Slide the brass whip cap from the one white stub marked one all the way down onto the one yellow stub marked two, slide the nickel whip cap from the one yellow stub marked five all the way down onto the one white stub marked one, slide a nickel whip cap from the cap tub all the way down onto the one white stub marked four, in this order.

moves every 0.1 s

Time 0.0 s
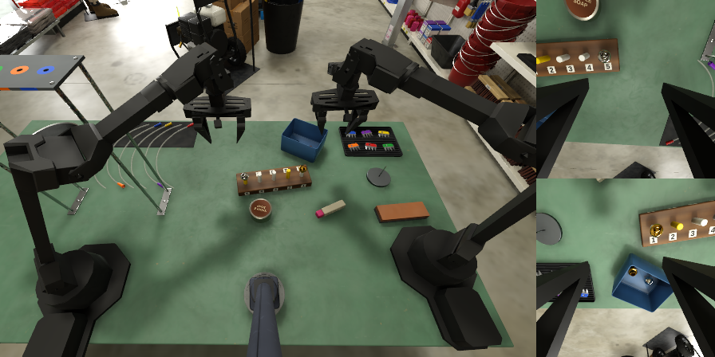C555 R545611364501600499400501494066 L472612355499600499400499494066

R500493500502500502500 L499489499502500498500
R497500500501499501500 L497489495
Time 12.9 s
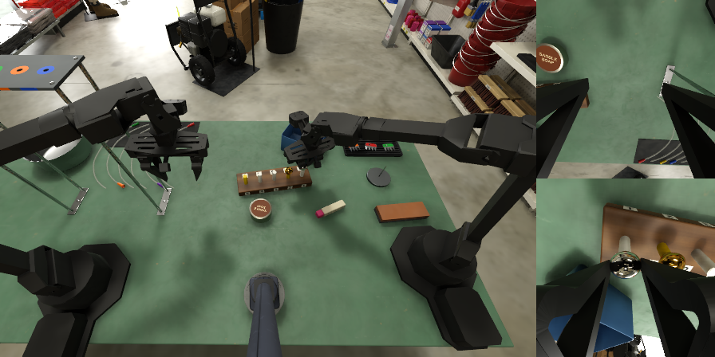C555 R530648364495599515408501461027 L451610324498600498400498494066

R501504503
R500503502
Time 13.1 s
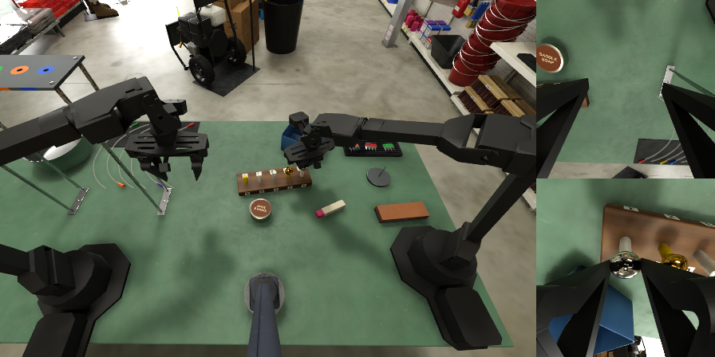C555 R530649364495599515408501461027 L451610324498600498400498494066

R500501502
hold
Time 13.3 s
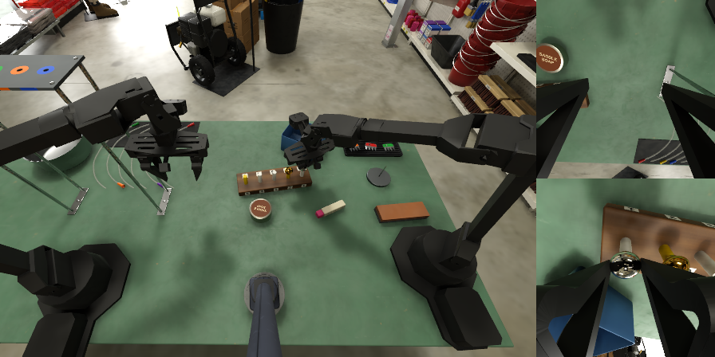C555 R530650364495599515408501461027 L451610324498600498400498494066

hold
R500501502
R500503502
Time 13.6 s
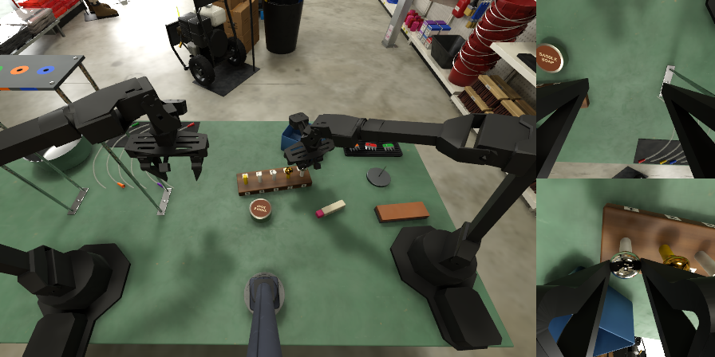C555 R530650364495599515408501461027 L451610324498600498400498494066

R500505502
R500505501
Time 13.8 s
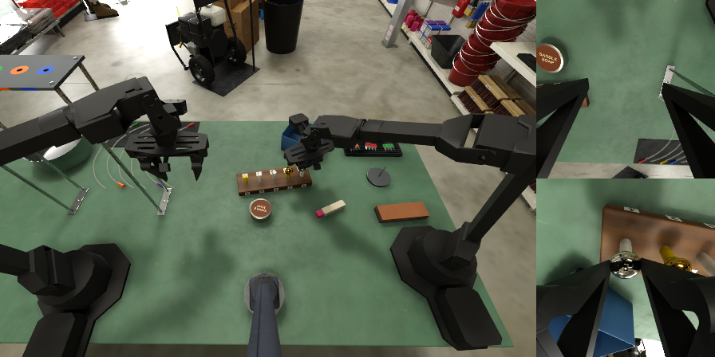C555 R530651364495599515408501461027 L451610324498600498400498494066

hold
R500501501
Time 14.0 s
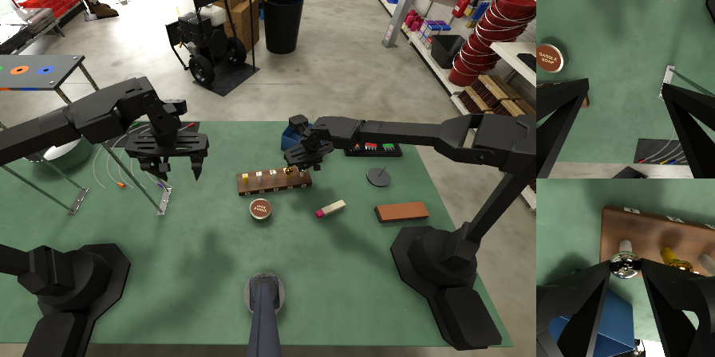C555 R530652364495599515408501461027 L451610324498600498400498494066

hold
hold
R500500501500501500515
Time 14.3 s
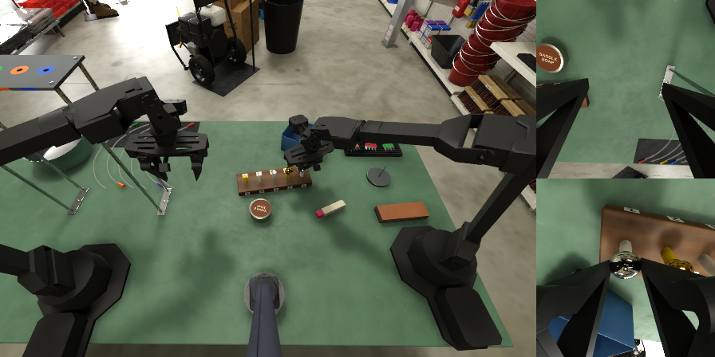C555 R530652365495599516408501461027 L451610324498600498400498494066

hold
hold
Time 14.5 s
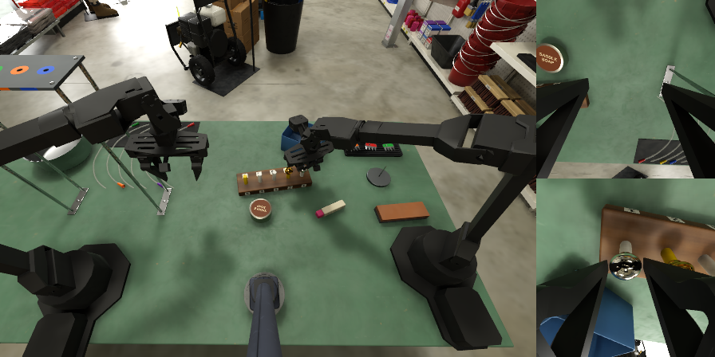C555 R530652364495599515408501461036 L451610324498600498400498494066

hold
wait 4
R498481503502500503500
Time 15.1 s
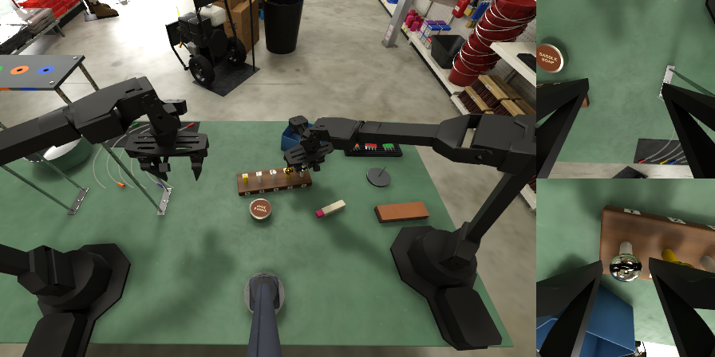C555 R530653364495599515408501461042 L451610324498600498400498494066

R497465504503500504500
R498449505
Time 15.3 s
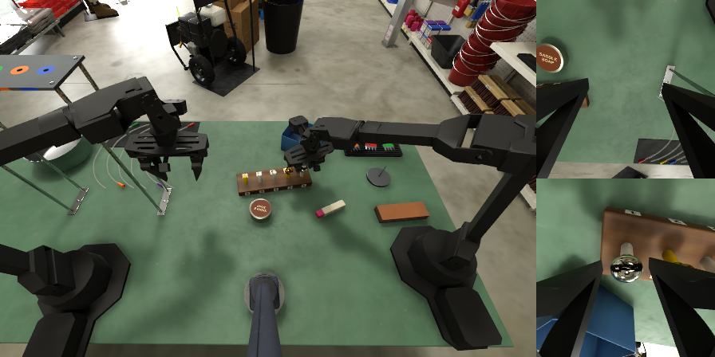C555 R530652364496599514408502461042 L451610324498600498400498494066

R497438508503498505500
R498448518502492504500
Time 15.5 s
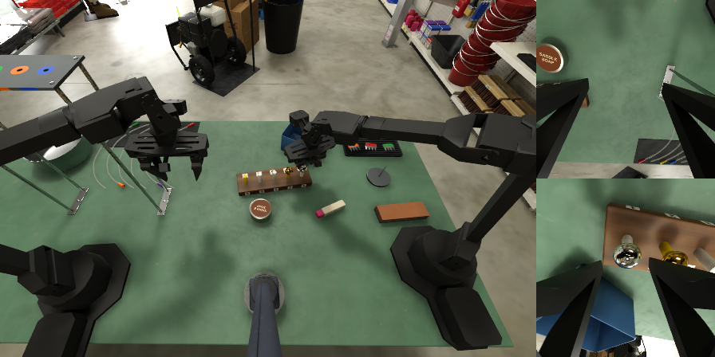C555 R530646365495599515408501461042 L451610324498600498400498494066

R498466530500486502500
R499479541499482501500
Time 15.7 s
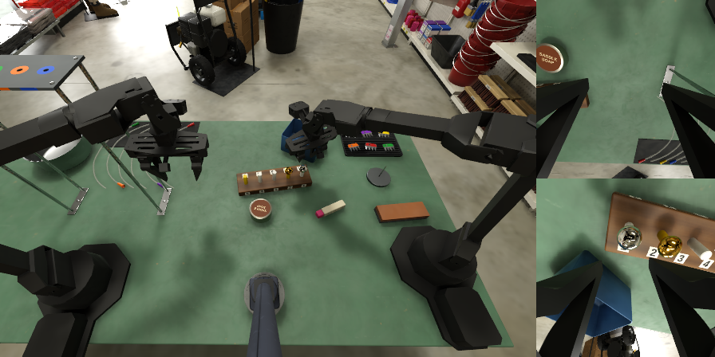C555 R530640368493599514411501454042 L451610324498600498400498494066

R500491547498481500496
R500497549498480499500
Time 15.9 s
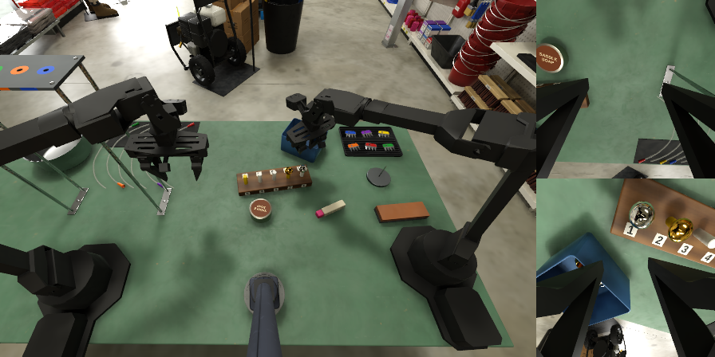C555 R529639374493599512417501444038 L451610324498600498400498494066

R499497549499480500500
R498496549499480500500
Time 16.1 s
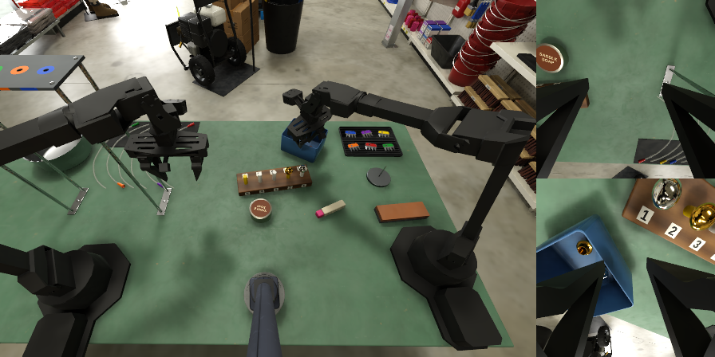C555 R529640382492599510424501435038 L451610324498600498400498494066

R499496549499480501500
R499495548498479500500
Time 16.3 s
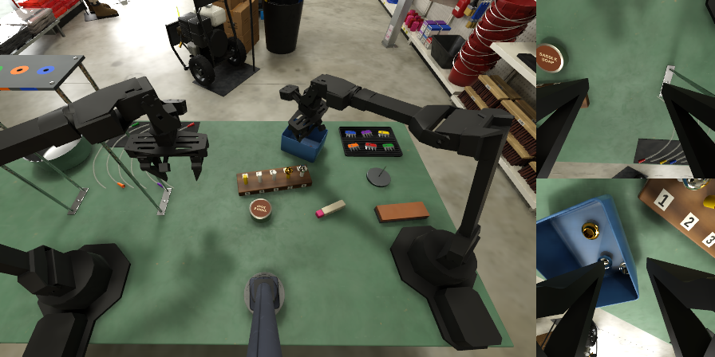C555 R529640389492599508432500427038 L451610324498600498400498494066

R500495547499480500500
R500502540499483500500
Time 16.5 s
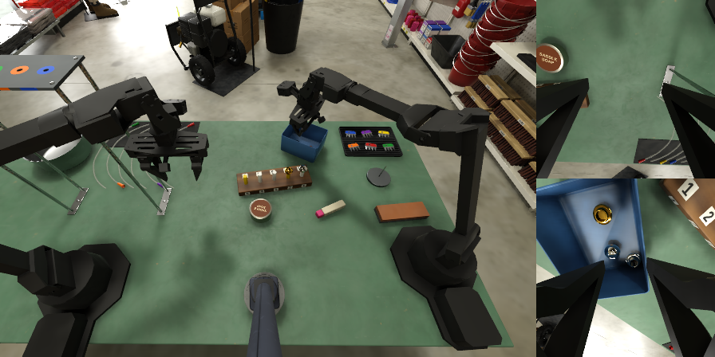C555 R529640396492600505442499419038 L451610324498600498400498494066

R499509532500488501500
R499513521500493501500
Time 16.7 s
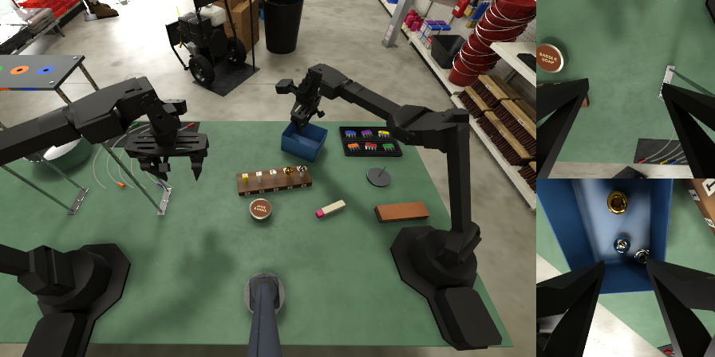C555 R529642402492600504448499414038 L451610324498600498400498494066

R498512513500497501500
R498506508
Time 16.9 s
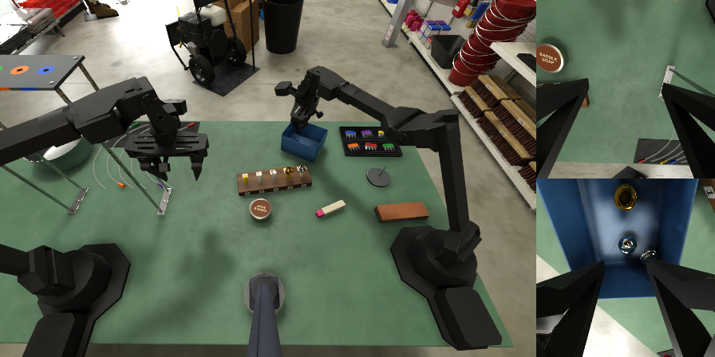C555 R529645404492600502450498413038 L451610324498600498400498494066

hold
hold
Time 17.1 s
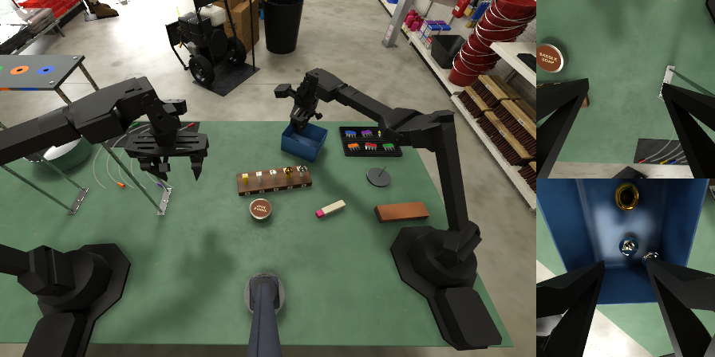C555 R529647404492600502451498413038 L451610324498600498400498494066

hold
R497500502502500501500
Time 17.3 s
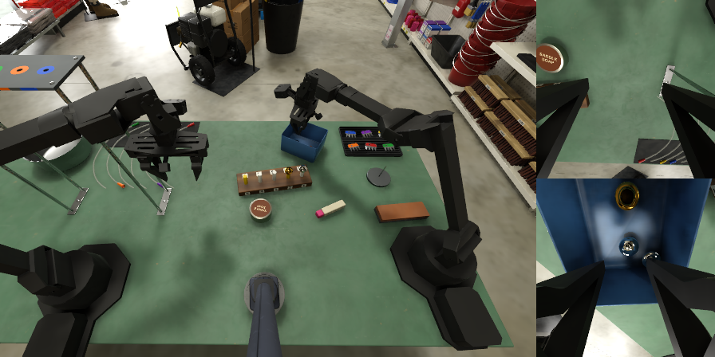C555 R529647404492600502451498413038 L451610324498600498400498494066

R497509500
R495518499
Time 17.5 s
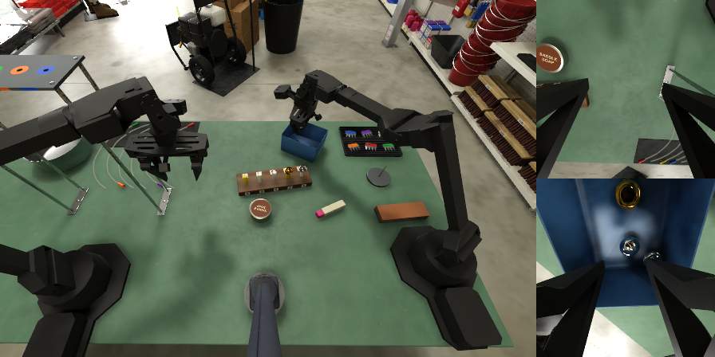C555 R529649404492600502450498413038 L451610324498600498400498494066

R494525499
R494526500
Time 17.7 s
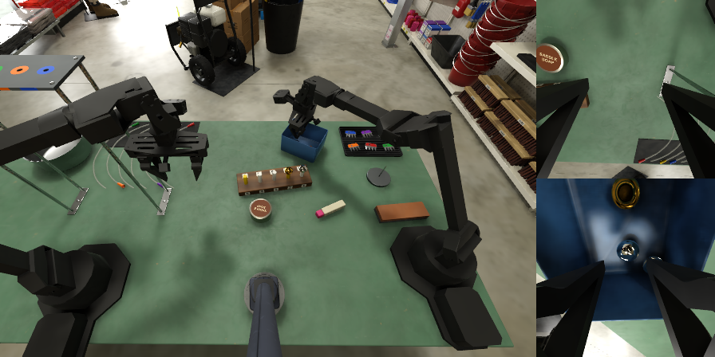C555 R528654404492600502451498413038 L451610324498600498400498494066

R495526501
R495522501
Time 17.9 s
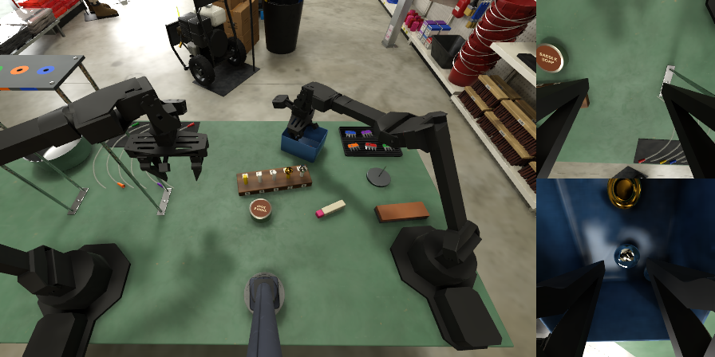C555 R528658404492600502451498413038 L451610324498600498400498494066

R496516502
R496508501
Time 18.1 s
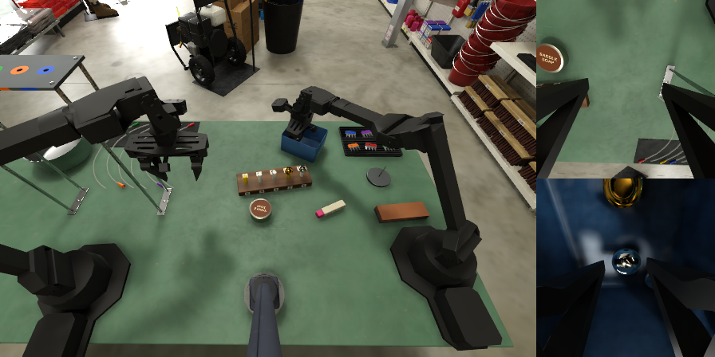C555 R527661404492600502451498413038 L451610324498600498400498494066

hold
hold
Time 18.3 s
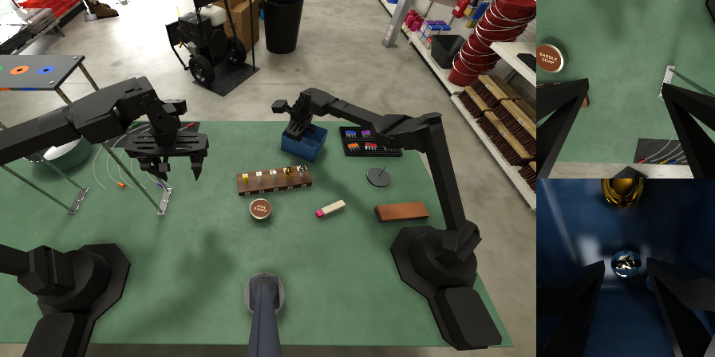C555 R527662404492600502451498413038 L451610324498600499400498494066

hold
R498496501501500501462
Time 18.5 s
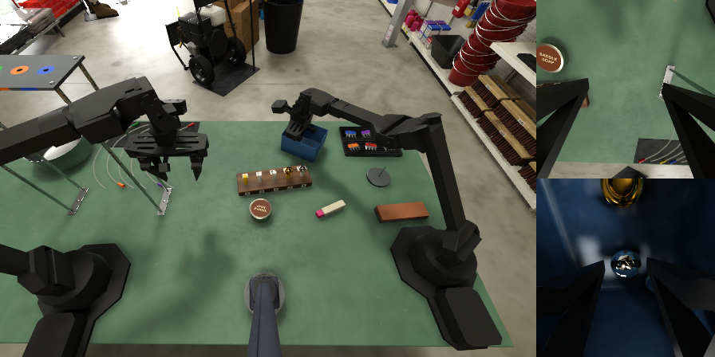C555 R527662404492600502451498413037 L451610324498600499400498494066

hold
hold
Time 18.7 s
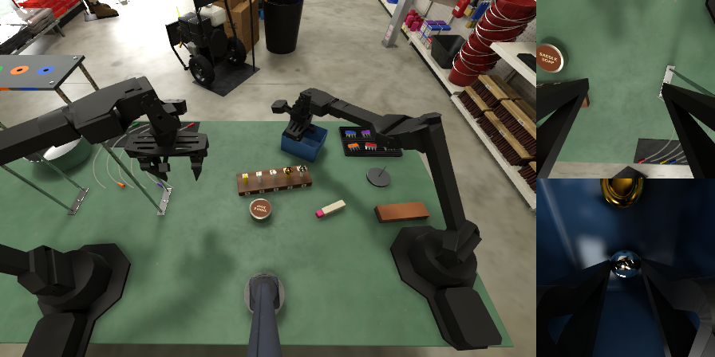C555 R527662404492600502451498413027 L451610324498600499400498494066

hold
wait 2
R499486502
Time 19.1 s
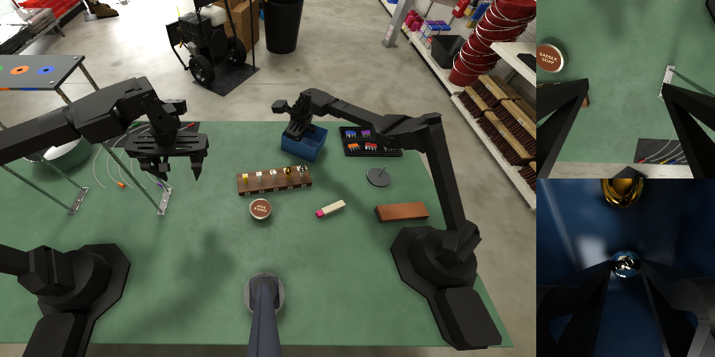C555 R527662404492600502451498413026 L451610324498600499400498494066

R500474502500500500500
R502453503502500502500
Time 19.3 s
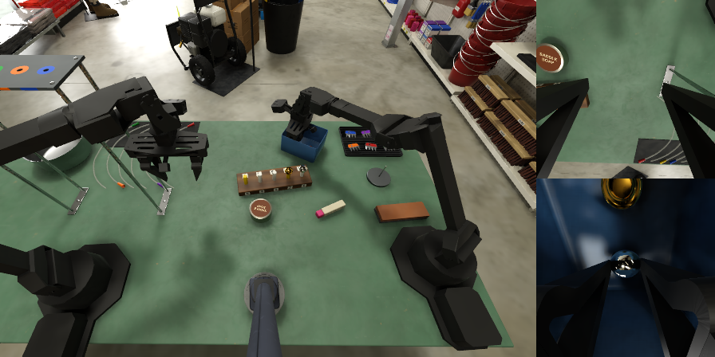C555 R527661404493600501451497413026 L451610324498600499400498494066

R503433504505500504500
R503417504507500505500
